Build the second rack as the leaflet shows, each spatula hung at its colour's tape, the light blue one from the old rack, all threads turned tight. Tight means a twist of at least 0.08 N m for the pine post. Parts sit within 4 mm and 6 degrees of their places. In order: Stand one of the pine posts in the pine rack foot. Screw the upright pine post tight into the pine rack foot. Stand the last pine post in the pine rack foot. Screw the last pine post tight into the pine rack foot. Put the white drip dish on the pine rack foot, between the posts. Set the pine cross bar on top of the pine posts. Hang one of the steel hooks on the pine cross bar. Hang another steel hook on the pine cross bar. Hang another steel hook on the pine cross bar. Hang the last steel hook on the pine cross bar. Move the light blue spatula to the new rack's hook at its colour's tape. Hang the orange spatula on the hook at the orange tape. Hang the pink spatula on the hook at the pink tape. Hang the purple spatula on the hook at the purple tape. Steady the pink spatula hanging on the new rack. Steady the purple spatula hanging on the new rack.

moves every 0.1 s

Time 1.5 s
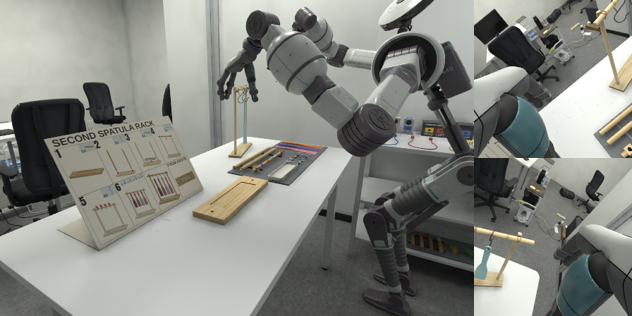C517 R559492636499600501425498566119t521486652i530630654m506630655e655478697 L501520507500600500576500435119t521513652i530370654m506370654e588539436

R500477500e500484496 L500477500500500501500e500480501
R500478500e500483496 L500478500e501480500
R500478500e500484496 L500478500e500480500
R500479500e501485496 L500479500e500481501
R500479500e501484496 L500479500501500500500e500480501
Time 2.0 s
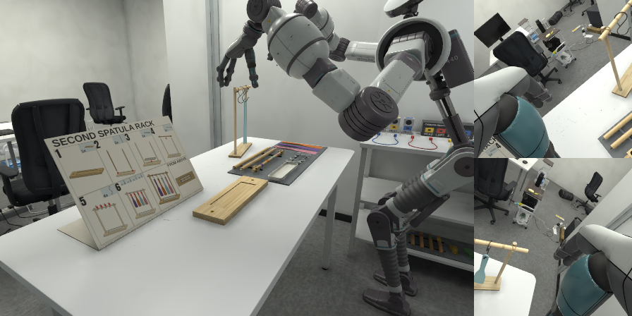C517 R559479636499600501425498566119t521486652i530630654m506630655e655469695 L501508506499600501576501435119t521513652i530370654m506370654e588528436

R500477499e501483495 L500478500e500479500
R501479499e502483495 L500479500e500480500
R501479499e502484495 L500479500e500479500
R500480500e503484495 L500481499e501481500
R500481500e503484495 L500480499e502481500
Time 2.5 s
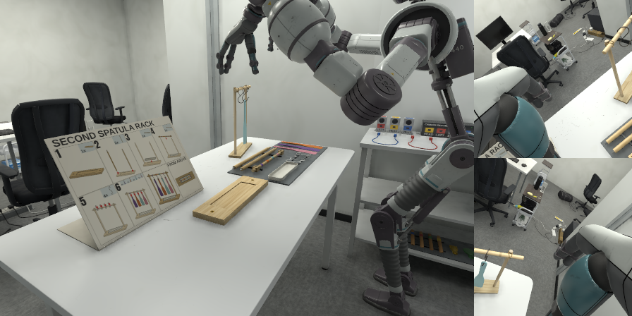C517 R559468636499600501424498566119t521486652i530630654m506630655e656460692 L501497506499600501576502435119t521513652i530370654m506370654e588516436

R500480500e504484494 L500480500e502480500
R500479500501500501500e505483493 L500479500e502479500
R500480500e506484492 L501479500e502478500
R501481500500500500500e506485491 L501479500e503477499
R500483500e507486490 L500482500e503478499
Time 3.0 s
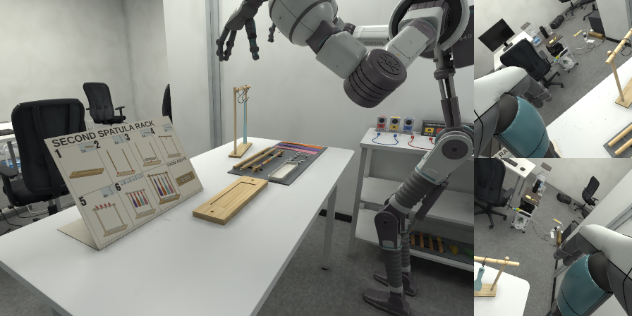C517 R559456636498600501425498566119t521486652i530630654m506630655e658451688 L501485506499600501576502435119t521513652i530370654m506370654e589504436

R499489501e508490489 L499488500e504481499
R498495501499500499500e506496490 L499494500499500500500e504486499
R498500501e501505492 L499498500499500499500e502492500
R498506501e498511496 L499503501
R499502501500500500500e498506499 L499501501
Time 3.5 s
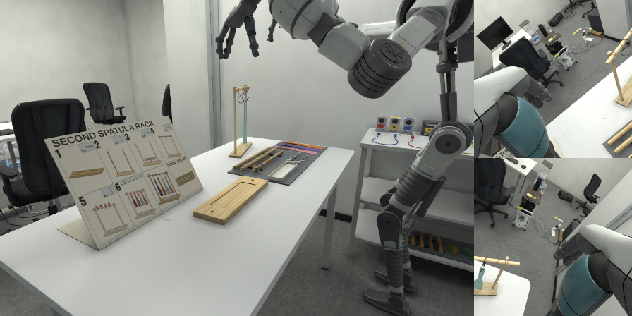C517 R558457637500600500425500566119t521486652i530630654m506630655e661451683 L501485507501600500576499435119t521513652i530370654m506370654e591498436

R500496500
hold
hold
hold
B500503503
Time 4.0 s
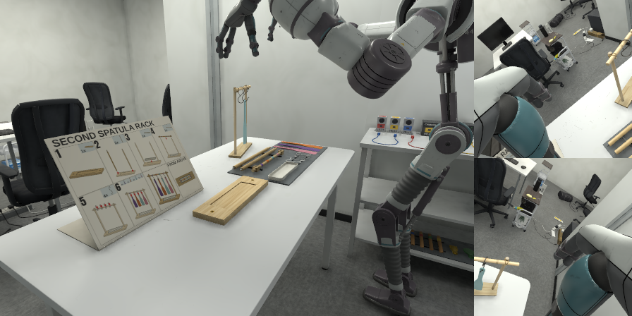C517 R558456637500600500424500565119t521486652i530630654m506630655e660451683 L501484506500600500576500435119t521513652i530370654m506370654e591498436

B500507506
B499512509
B499516512
B498520516
B498523519
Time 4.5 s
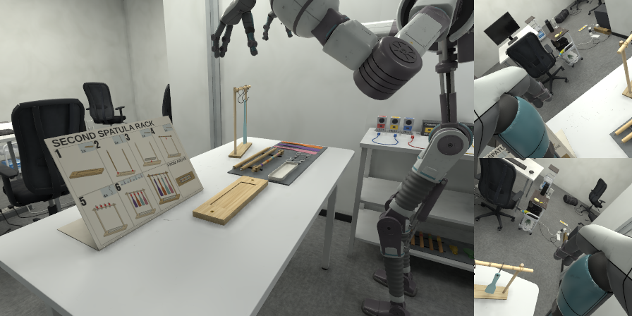C517 R550456623499600500422500562119t521486652i530630654m506630655e651451676 L498484491500600500579500439119t521513652i530370654m506370654e591498426

B498526522
B498529524
B498531526
B497534528
B497536529
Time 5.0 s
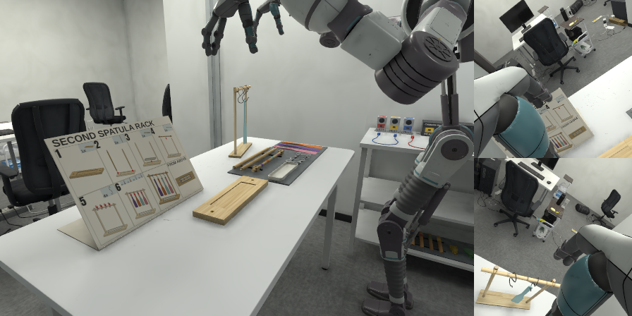C517 R533456594500600500416500554119t521486652i530630654m506630655e630451657 L495484457500600500585500447119t521513652i530370654m506370654e594498402

B497537530
B497537531
B496538532
B496538531
B497538531
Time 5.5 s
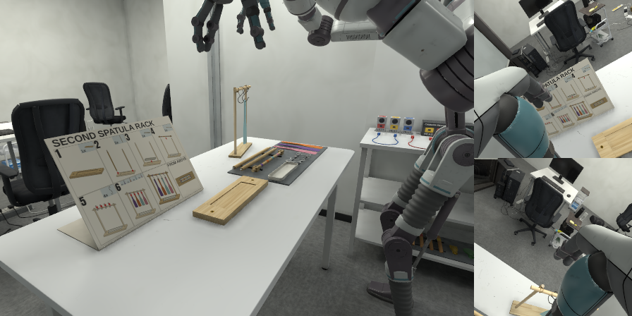C517 R518455556500600500410500544119t521486652i530630654m506630655e607451630 L496484415500600500590500457119t521513652i530370654m506370654e601498373

B497537530
R500500500 B497535529
B497533527
B498530525
B498528523
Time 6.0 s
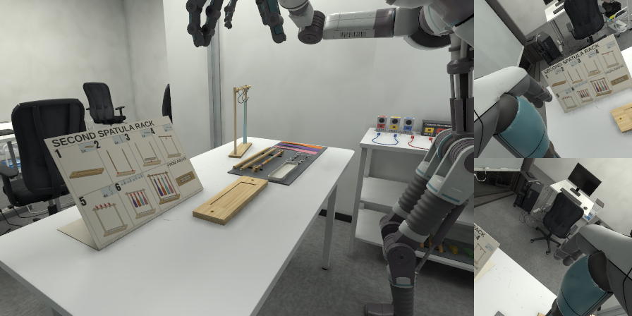C517 R508455521500600500406500534119t521486652i530630654m506630655e588451603 L501484379500600501594500467119t521513652i530370654m506370654e609498347

B498525521
B498522518
B499518515
B499514512
B499510508
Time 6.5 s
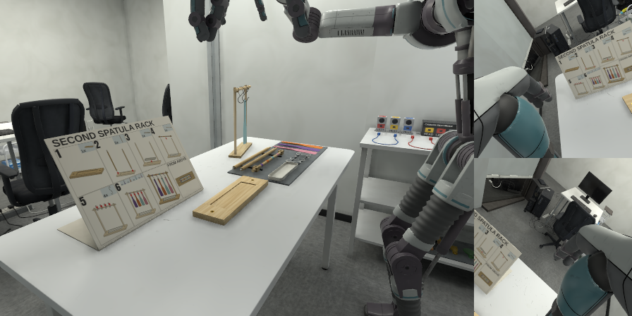C517 R504455500500600500404499529119t521486652i530630654m506630655e578451586 L505484358500600501596500472119t521514652i530370654m506370654e616498332

B500506505
hold
hold
hold
hold
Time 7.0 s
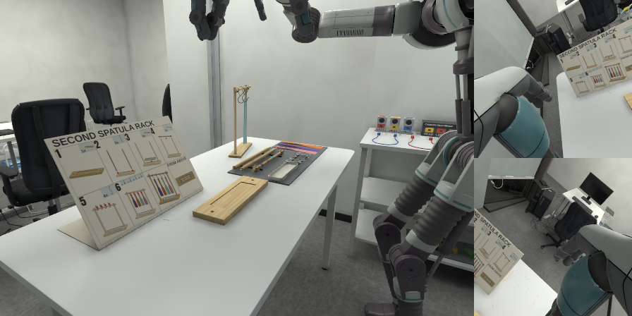C517 R504455499500600500404500528119t521486652i530630654m506630655e577451584 L506484357500600500596500473119t521513652i530370654m506370654e617498330

hold
hold
hold
hold
hold
R501513507500501499500t500502501i500498501m500498500e506495512
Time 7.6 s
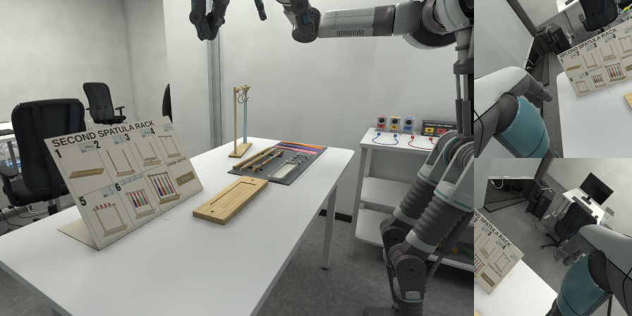C517 R504455499499600500404500528119t521486652i530630654m506630655e577451584 L506484357500600500596500473119t521513652i530370654m506370654e617498330

R502526513t500505501i500494501m500494500e512489524
R503537520499502499500t500508501i500492501m500491500e515496529
R503542524498503498500t500510501i500491500m500490500e514512526
R503546524498503497500t500510500i500491500m500490500e513525522
R502546523499503498500t500511500i500490500m500489500e513527520
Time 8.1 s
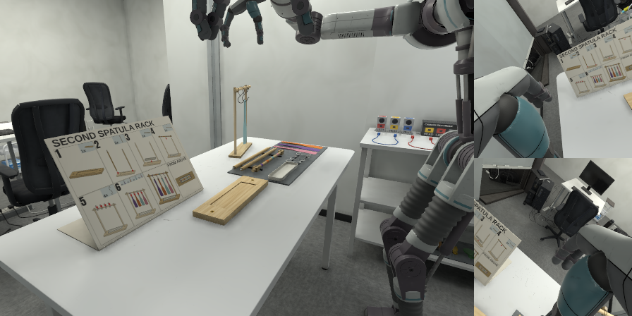C517 R505475509503600498405503532098t522499654i530617655m506618654e584454597 L506484357500600500596500473119t521513652i530370654m506370654e617499330

R502546523499503498500t500511500i500490500m500489500e514526519
R503546523499503498500t500511500i500490500m500489500e515526518
R504545523499503498500t500511500i500490500m500489500e516525517
R503545524499503498500t500510500i500489500m500489500e516524517
R503546524499502498500t500509500i500489500m500489500e517524516
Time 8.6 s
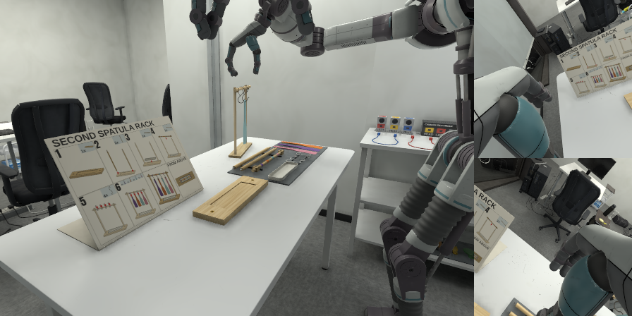C517 R507500521506600496407507537064t522516653i530600655m506600655e592468607 L506484357500600500596500473119t521513652i530370654m506370654e617498330

R503547523499502498500t500509500i500489500m500490500e517524514
R502545523499503498500t500509500i500489500m500490500e517521513
R503546523499503498500t500509500i500489500m500490500e517521512
R503546523500503498500t500510500i500494500m500495500e518528510
R503545523499503498500t500509500i500495500m500495500
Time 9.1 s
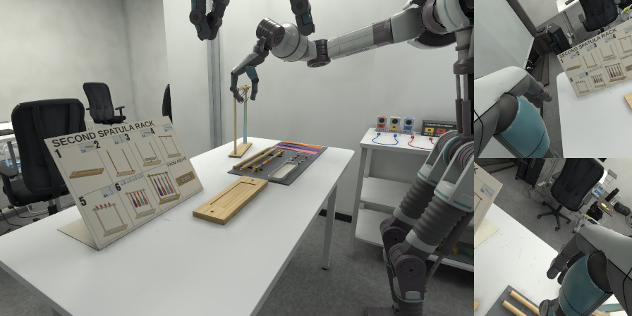C517 R508525534510599495410511541034t522530654i530583655m506584655e602481614 L506484357500600500596500473119t521513652i530370654m506370654e617498330

R503547524499503498500t500504500m500496500
R503546524499503498500t500500499m500499500
R504546523500503498500t500504499i500496499m500498500
R503546522500503499500t500501500i500499500e516516507
R503545523499503499500t500501500i500499500m500499500e515514507
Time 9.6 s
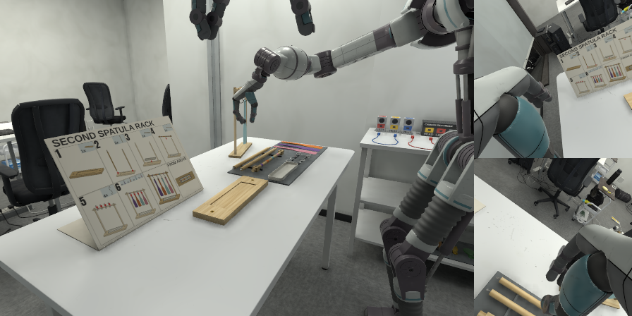C517 R510550547514599493413516546023t522536653i530579654m506581655e611492618 L506484357500600500596500473119t521513652i530370654m506370654e617498330

R503545524499503498500i500501500e515515506
R503546522499502498500i500501500e513516503
R502545520499502499500e512515501
R502541514e509515498
R502537507500501500500e505515496
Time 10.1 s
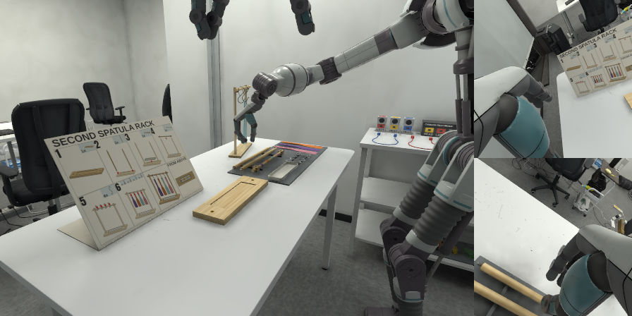C517 R511574557517598490415519549024t522536653i530580655m506581655e617500619 L506483357500600500596500473119t521513652i530370654m506370654e617498330

R501532502e502513494
R500525500e501510495
R500513500
hold
hold
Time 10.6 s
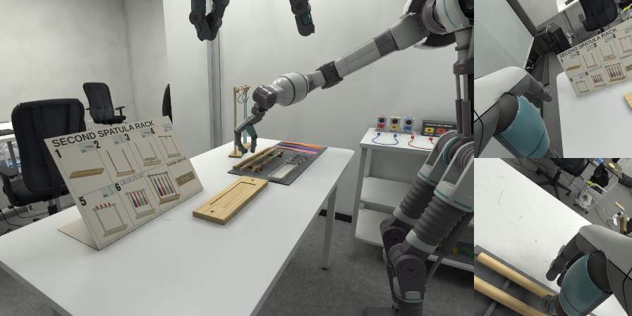C517 R512585558517598490415519550024t522536653i530580655m506581655e618505617 L506484357500600500596500473119t521513652i530370654m506370654e617498330

hold
R499505497
R499510494500501500500
R499512495
R500511498
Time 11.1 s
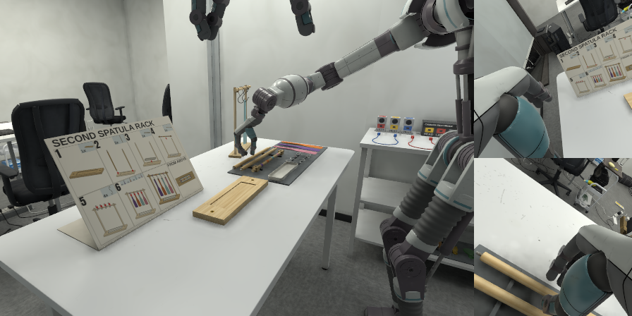C517 R511589556517598490416519550024t522536653i530580655m506581655e617507615 L506484357500600500596500473119t521513652i530370654m506370654e617498330

hold
hold
R500500501
R500501500
hold
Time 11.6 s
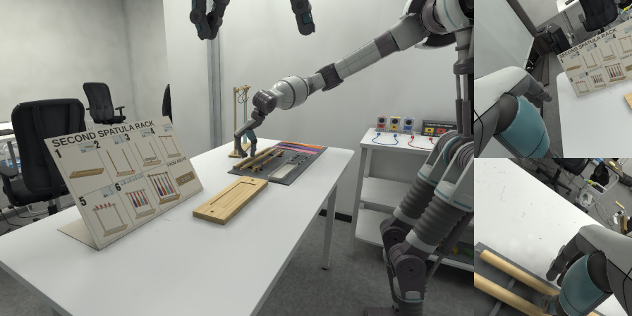C517 R512590556516598490416519550024t522536653i530580655m506581655e618508615 L506484357500600500596500473119t521513652i530370654m506370654e617498330

hold
hold
R500502500
R500504500
R500505500
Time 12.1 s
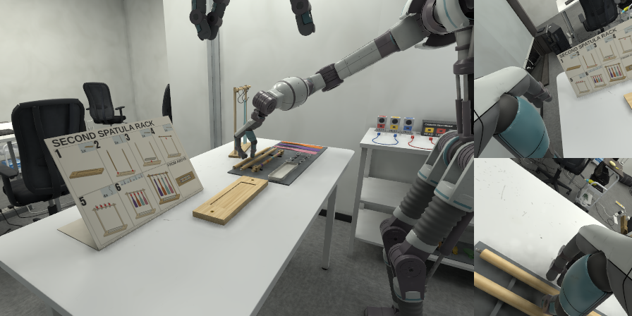C517 R512591556516598490416519550024t522536653i530580655m506581655e618508615 L506484357500600500596500473119t521513652i530370654m506370654e617498330

R499504500
R500504500
R500504500
R500504500
R500504500
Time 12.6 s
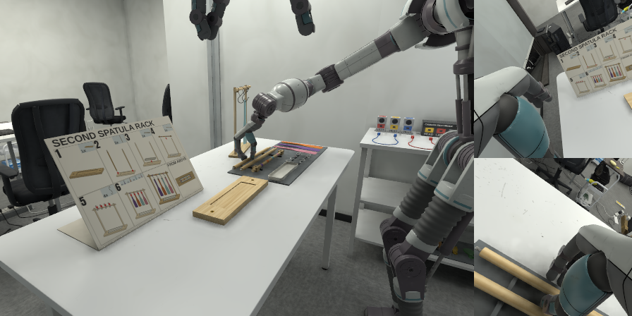C517 R511594556516598490416519550024t522536653i530580655m506581655e618509614 L506484357500600500596500473119t521513652i530370654m506370654e617498330

R500504500
R500504500
R500504500
R501505500
R501505500
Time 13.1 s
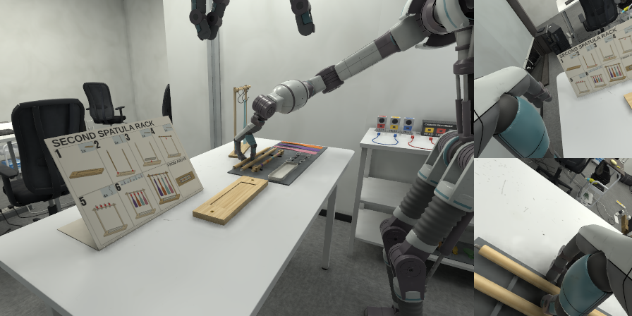C517 R511596557516598490416519550024t522536653i530580655m506581655e618510613 L506484357500600500596500473119t521513652i530370654m506370654e617498330

R500500500
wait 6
R500500499
hold
hold
hold
Rt500502500i500496500m500496500
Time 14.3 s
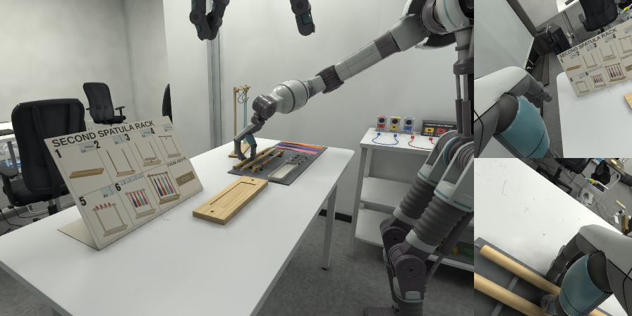C517 R511595556516598490416519550024t522536653i530580655m506580655e618510613 L506484357500600500596500473119t521513652i530370654m506370654e617498330

Rt500504500i500495500m500495500
Ri500494500m500495500
Rt499503501i500494500m500495500
Rt499503501i500494500m500495500
Rt500499500i500499500m500494500
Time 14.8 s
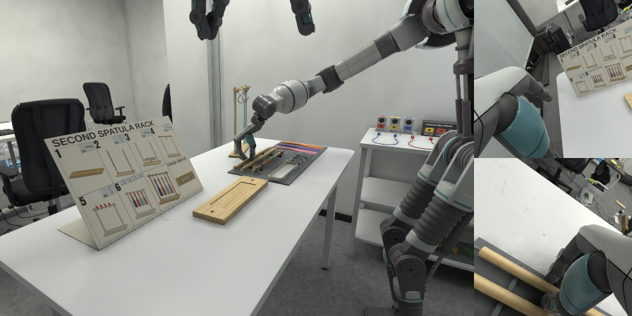C517 R511595556516598490416519550013t521539654i530572655m506573655e618510613 L506484357500600500596500473119t521513652i530370654m506370654e617498330

Rt500503499i500498499m500499499
Rt501508498i500496499m500499499
Rt501513497i500493498
Rt501513497i500492498m500497499
Ri500491497m500496498
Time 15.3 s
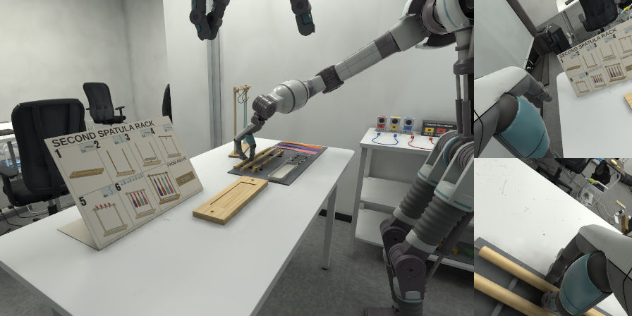C517 R511595556516598490416519550011t522540654i530572655m506573655e618510613 L506484357500600500596500473119t521513652i530370654m506370654e617498330

hold
hold
R500500500t501518495i499488496m500494498
R500499500t502525492i499484494m500492497
R500496500
R500493500t503525491i499483493m501491496
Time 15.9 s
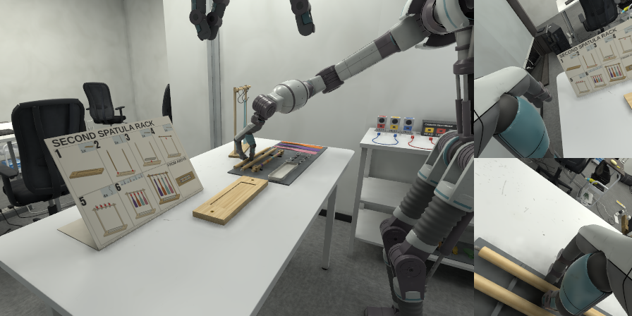C517 R511595556516598490416519550010t521541654i530571655m505572655e618510613 L506484357500600500596500473119t521513652i530370654m506370654e617498330

R500491500
R500491500
R500492500
R500494500
hold
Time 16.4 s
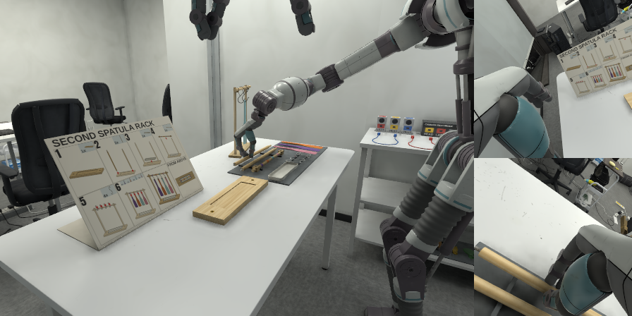C517 R512591556516598490416519550008t521542653i529570655m506571654e618509614 L506484357500600500596500473119t521513652i530370654m506370654e617498330

hold
hold
R500487500
R500474499501500500500
R498463495503498501500e495484506
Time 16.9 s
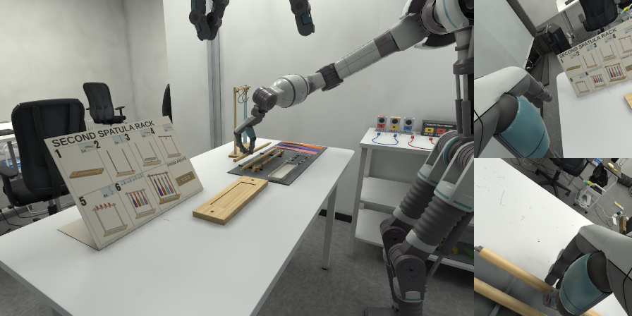C517 R511585556516598490416519551008t521542653i529570655m506571654e618507616 L506484357500600500596500473119t521513652i530370654m506370654e617498330

R498463488504495503500e492483504
R496472478507491505500e489489498
R495486470510488507500e486496491
R495493466511487508500e485500487
R494492467511487508500e486499487
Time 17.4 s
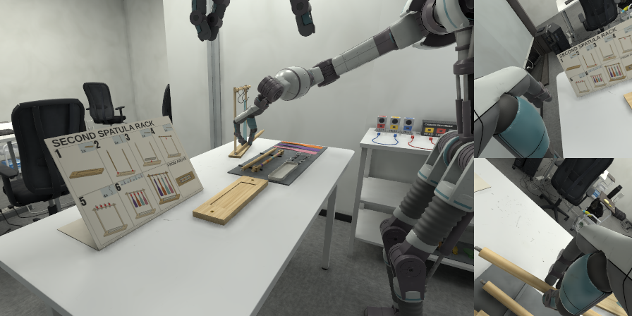C517 R509572545505600507407503537008t521542653i529570655m506571654e612502613 L506484357500600500596500473119t521513652i530370654m506370654e617498330

R495492467510487508500e485499486
R495493468510488508500e486499486
R495493468510487509500e486499485
R494492468511487509500e486498485
R495494468511487508500e486499484
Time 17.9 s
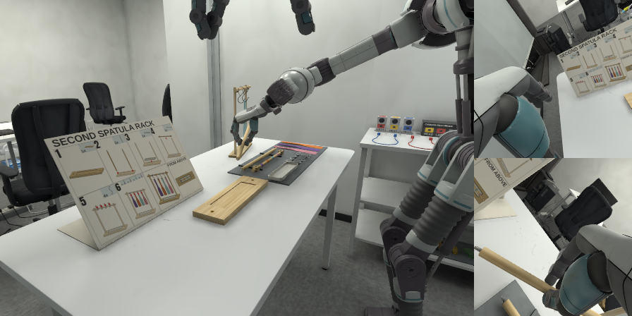C517 R505568528486596525402482512008t522542653i529570655m506571654e604501605 L506484357500600500596500473119t521513652i530370654m506370654e617498330

R495493468511487508500t502523492e486499484
R495493469510487509500e486497485
R496494468510487509500e486497484
R495494468510487508500e486497484
R495494469511487508500e487497484
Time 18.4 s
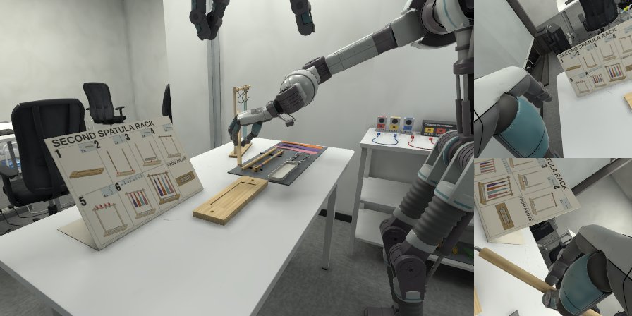C517 R501564511464585538407468483008t521542653i529570655m506571654e596500597 L506484357500600500596500473119t521513652i530370654m506370654e617498330

R495494469511487508500e487496484
R495493470510487509500e488495484
R495494470510487509500e488495484
R495494470510487508500e488495484
R495494470510487508500e488494484
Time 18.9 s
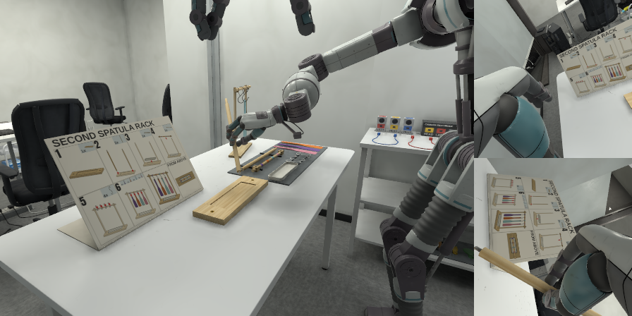C517 R498560495442569542420460455008t521542653i529570655m506571654e589497588 L506484357500600500596500473119t521513652i530370654m506370654e617498330

R495494470510487509500e488493484
R495495471511487509500e489493484
R495494470510487508500e489492484
R494493471510487508500e489491484
R495494471510487508500e490491484
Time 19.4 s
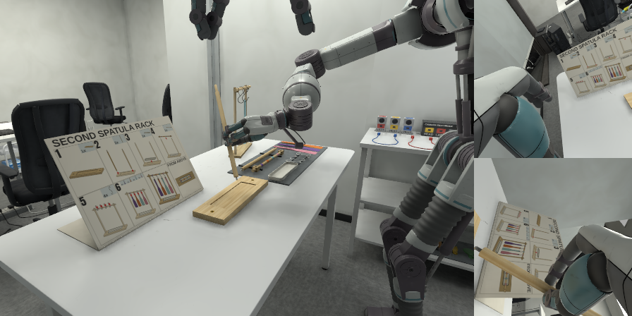C517 R494556478422550538441460430008t521542653i529570655m506571654e583493579 L506484357500600500596500473119t521513652i530370654m506370654e617498330

R494495471511487508500e490490484
R494494471511487508500e490489484
R494495471510487508500e490490484
R494494472510487508500e495498488
R494494472510487508500e499505491
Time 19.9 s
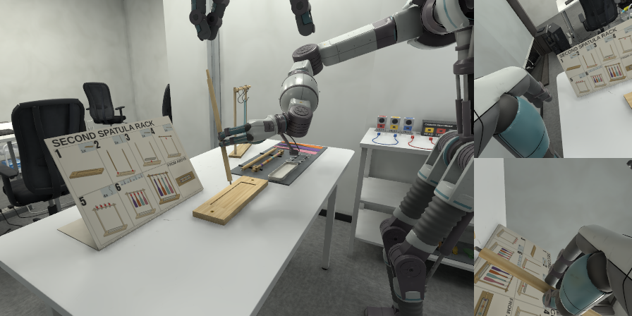C517 R490552462408530525465469411008t521542653i529570655m506571654e578489570 L506484357500600500596500473119t521513652i530370654m506370654e617498330

R494494472510487508500e497500489
R493494472510486509500e495497488
R493493472511486509500e498502491
R494496472511487508500t501523492
R493494472510487508500
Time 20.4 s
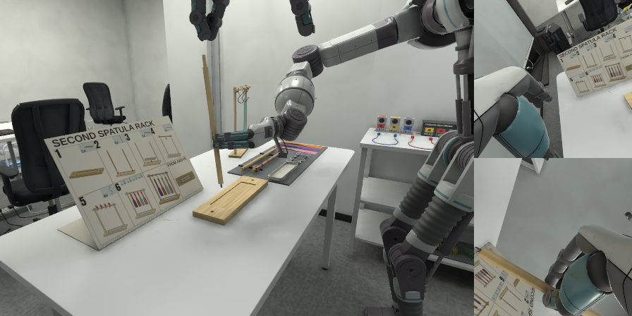C517 R486548445401511506492485401008t521542653i529570655m506571654e577490563 L506484357500600500596500473119t521513652i530370654m506370654e617498330

R492494473510487508500
R494498475510488507500e496498487
R495509482507491505500e503514491
R497522490503495503500e506522491
R500528496501497501500
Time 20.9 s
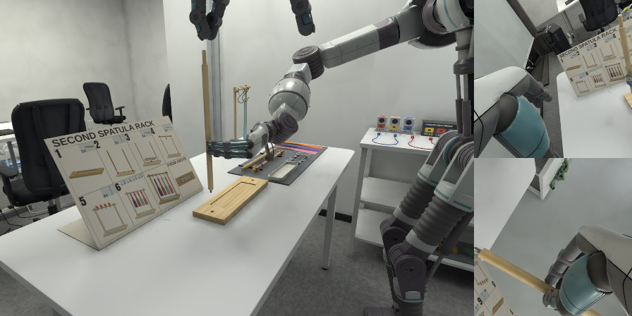C517 R483550433401500489511500401008t521542653i529570654m506571654e576493556 L506484357500600500596500473119t521513652i530370654m506370654e617498330

R500524499
R499514501
hold
hold
hold
